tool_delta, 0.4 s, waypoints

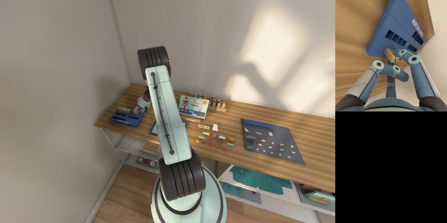R -226 667 650, -56 83 1, -81 -55 20, 26, tips 0 28 102, 15 8 150, -16 9 151. Base. Head -73 46. Camera 728, 0 72 70, 100 0 0

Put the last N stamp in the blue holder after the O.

R499495510499500500485t500500499i495499498m505499498 E500500
